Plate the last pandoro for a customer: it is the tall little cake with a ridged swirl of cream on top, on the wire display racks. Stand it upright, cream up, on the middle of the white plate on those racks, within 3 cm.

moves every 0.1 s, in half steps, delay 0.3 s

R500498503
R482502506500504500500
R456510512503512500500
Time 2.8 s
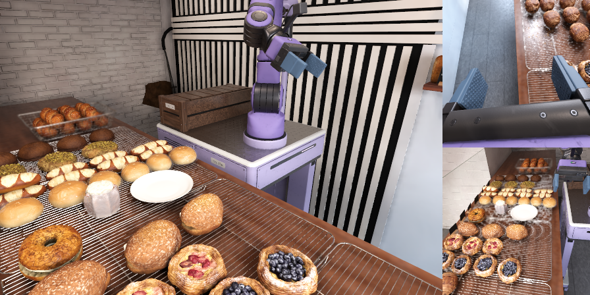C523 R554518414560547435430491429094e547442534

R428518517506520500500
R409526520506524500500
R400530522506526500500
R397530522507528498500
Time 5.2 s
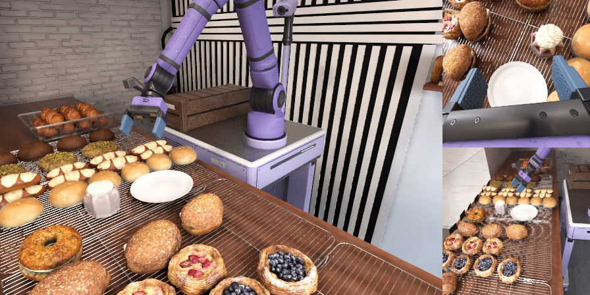C523 R437565428479567429405501530094e515452491

R467544471
R480536475
R489520485
R497506495
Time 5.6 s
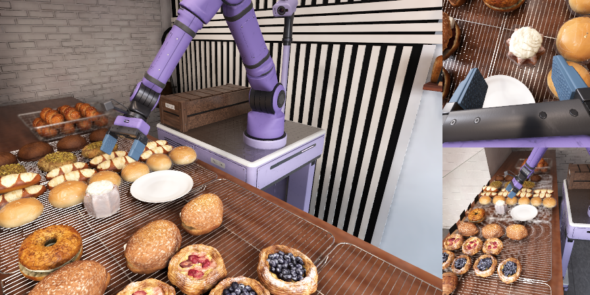C523 R423579422470570435409500542094e504463477

hold
hold
hold
hold
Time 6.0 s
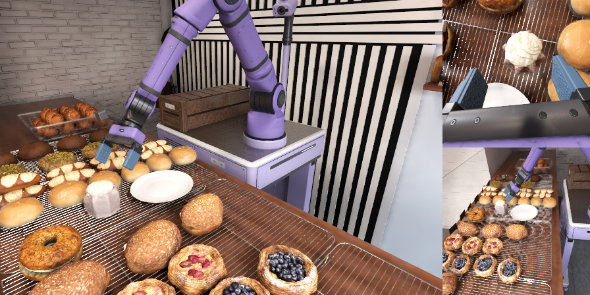C523 R421583419470570435409500542094e500468471

hold
R500494506
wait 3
R483514483500502500500
R467530464
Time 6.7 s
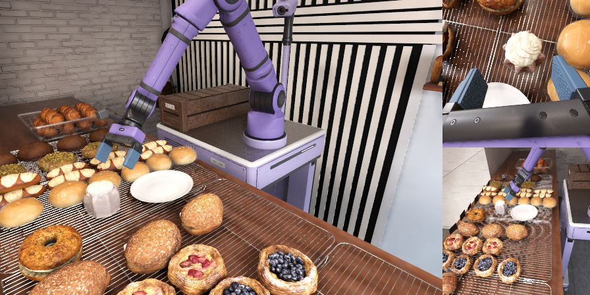C523 R421582419470570435409500542094e500467472

R467542464498502499500
R475546474497504500500
R484546481
R492544485
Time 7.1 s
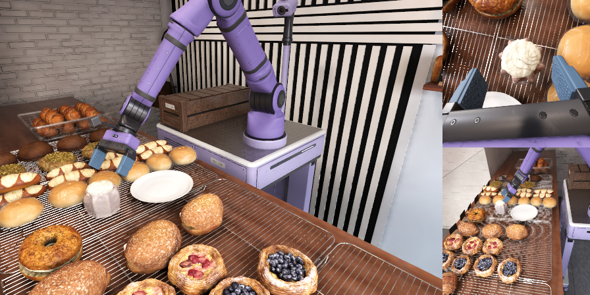C523 R417587414469570435410500543094e497471468

R493542489
R495536490500500500500
R497526495
R498518496500500500497
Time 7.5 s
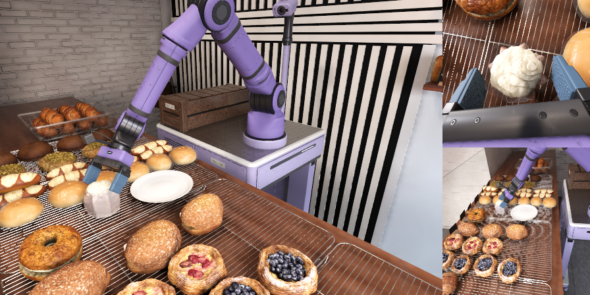C523 R413598410468569435410500544094e492480461

R500510500
R499502502500500500497
hold
R500498503500500500497
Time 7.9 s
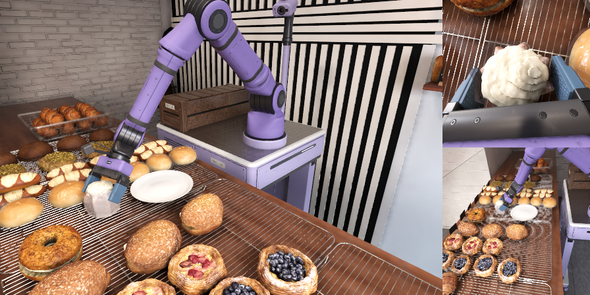C523 R413604408468569435410500544091e490486457

hold
R500496503500500500497
hold
R500498503500500500497
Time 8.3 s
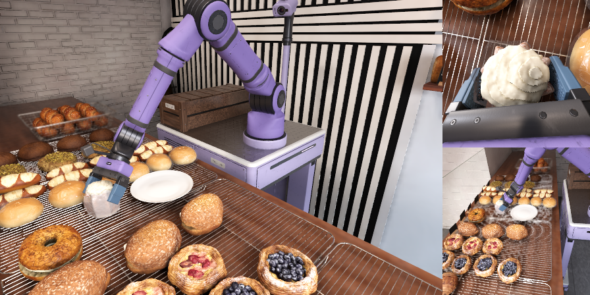C523 R413604408468569435410500544085e490486456

R500498503
R500498503500500500497
hold
R500498503499500502497
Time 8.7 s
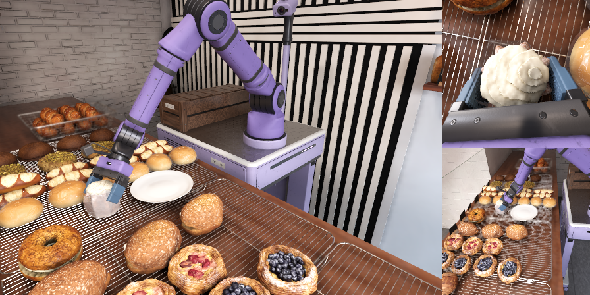C523 R412604408469570435410500544080e490486456

hold
hold
hold
hold
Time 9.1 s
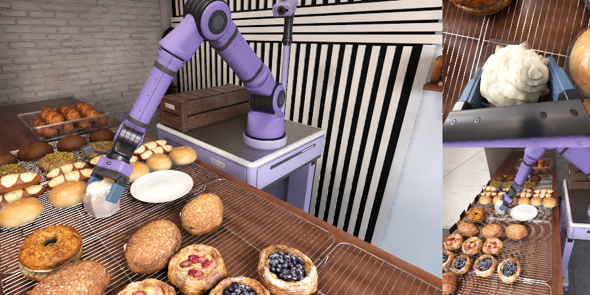C523 R412604408468569435410500544074e490486456

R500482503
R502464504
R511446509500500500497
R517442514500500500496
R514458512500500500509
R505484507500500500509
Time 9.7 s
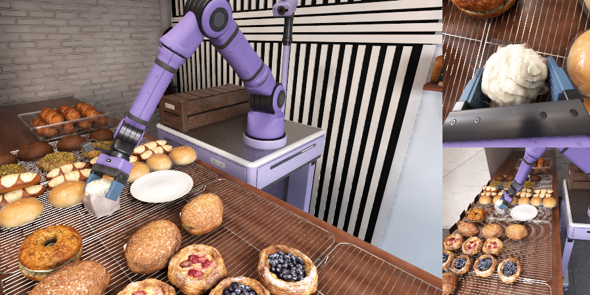C523 R413600408468569435410500544074e491484458

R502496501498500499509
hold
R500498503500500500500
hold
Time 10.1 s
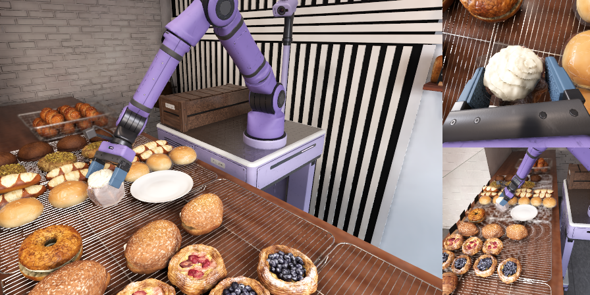C523 R415593410468569435410500544076e495477462

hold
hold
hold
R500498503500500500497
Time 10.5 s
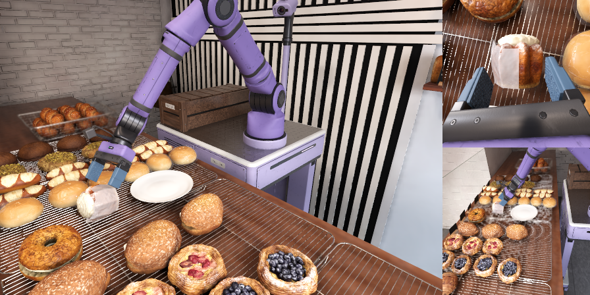C523 R415593410468569435410500544076e494477462

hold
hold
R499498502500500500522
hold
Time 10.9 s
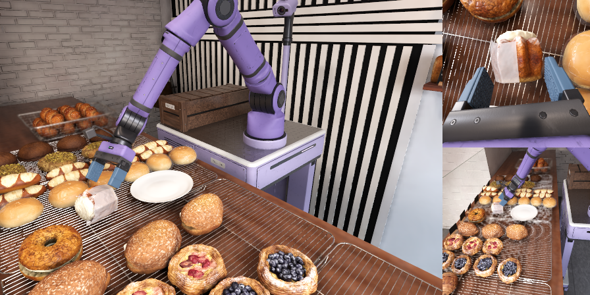C523 R415593410468569435410500544072e495477462

hold
hold
hold
hold
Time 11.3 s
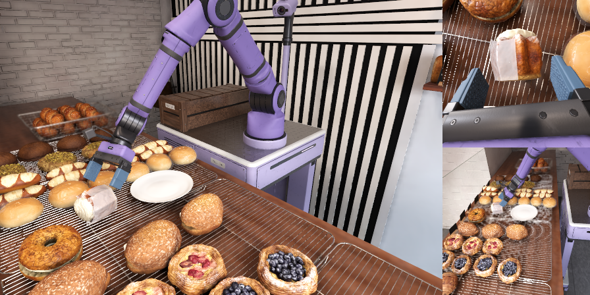C523 R415593410468569435410500544094e494477462

R501496498512500492500
R497492495526502485500e507496501
R492490494533502483500e524506475
R495492493533502483500e532520453
R495494493533504483500
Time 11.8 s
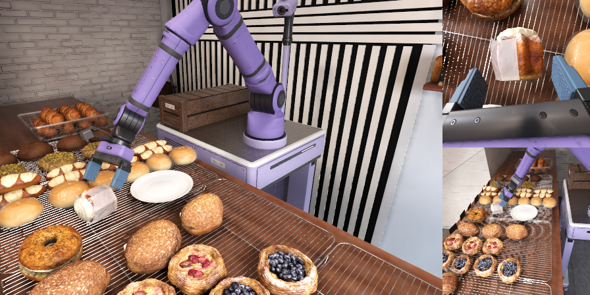C523 R415592409471575440410501544094e494477463

R494496495534504482500
R494496495534502482500
R492496494533502483500
R494498492533504483500
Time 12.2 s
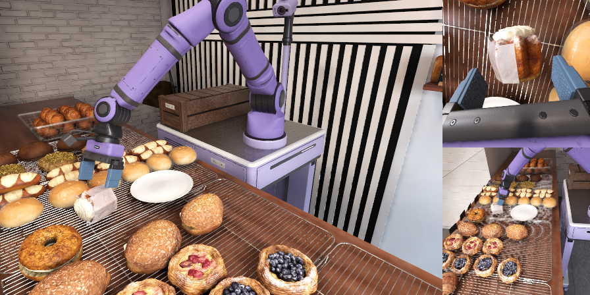C523 R414591407481590461411501546094e500481455

R494500492533504483500
R494502492533502483500
R494502492533502483500
R495504493533502483500
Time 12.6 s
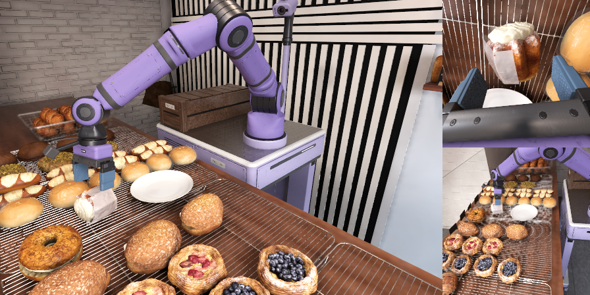C523 R412591404493599485412501548094e503492443

R494506495531502482500
R494506495531502482500
R495506496530502483500
R500504497519502490500
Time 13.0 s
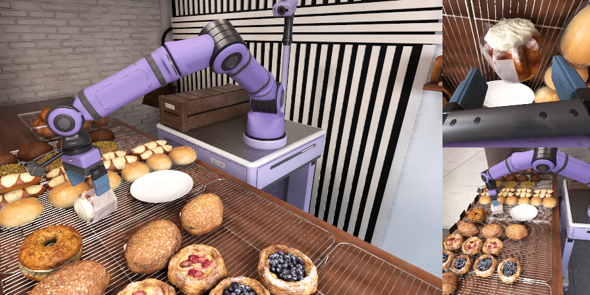C523 R411592402506599510413500550094e500505436

R499500502
hold
hold
R510506503507500514500
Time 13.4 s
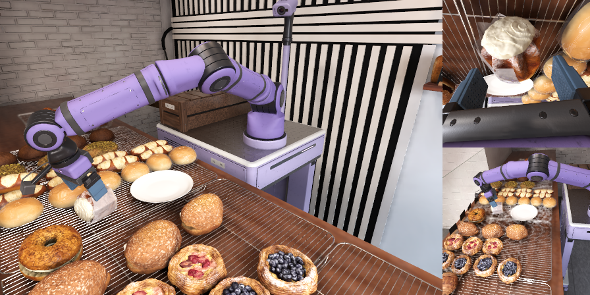C523 R411594401516595527414500551094e492518433

R519514503513500524500
R516522500510500519500
R499530504
R493536505
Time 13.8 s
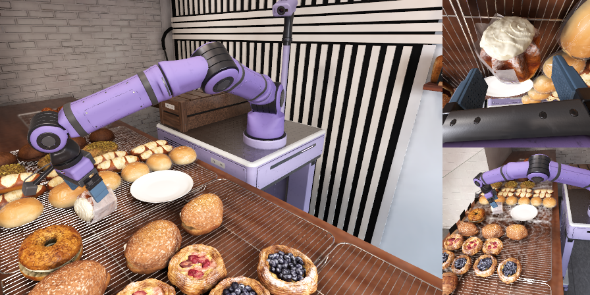C523 R412595401510595530414493551094e494518432

R495540503500500500500
R495534503
R496526505500500500497
R497514503500500500496
